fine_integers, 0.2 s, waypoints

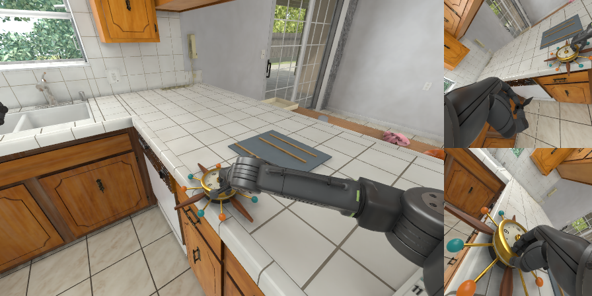R 570 91 65, 18 5 -98, 86 48 18, 5, tips 13 32 104, 20 49 105, 6 49 106, -8 34 49, -17 32 45. L 333 454 343, 0 0 -100, -100 0 0, 5, tips 15 -26 90, 16 -50 92, 5 -37 56, -8 -34 50, -17 -32 45. Base. Head 11 30. Camera 142 20 475, 85 17 -51, 19 -98 0
57012,9060,6549,15177,25908,1965,462,1287,3187,10450,2034,4871,10516,636,4946,10558,-813,3407,4933,-1716,3165,4515,33267,45379,34252,-22196,22195,-48,535,1504,-2570,9003,1561,-4992,9176,535,-3739,5558,-824,-3434,4999,-1743,-3234,4535,0,0,0,1953,5301

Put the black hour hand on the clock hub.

56883,9036,5882,15104,25743,2478,0,1456,4943,9748,1869,4046,10208,498,3928,10064,-826,3424,4968,-1675,3156,4527,33269,45374,34251,-22192,22190,-54,0,1541,-2886,8888,1608,-4644,9028,536,-3746,5559,-842,-3416,4998,-1699,-3225,4533,-4,1,0,1959,5301
